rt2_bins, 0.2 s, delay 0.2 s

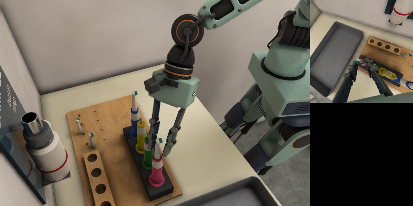R 506 305 205, 24 37 -90, 83 -56 -1, 30. Base. Camera 557 667 721, -7 -70 -71, -99 10 0

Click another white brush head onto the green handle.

0 133 110 138 128 128 131 200 128 128 128
